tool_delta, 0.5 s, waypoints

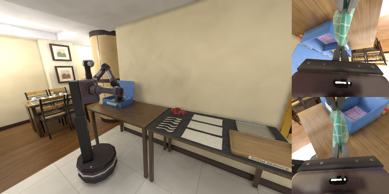R -412 486 1525, -34 64 69, 90 0 43, 10. L -446 410 1599, -25 81 53, -90 0 -43, 4. Base. Camera 656, -1 26 96, 100 3 0

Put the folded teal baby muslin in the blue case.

R499500503499507501495 L500500496500493500502 B500500500
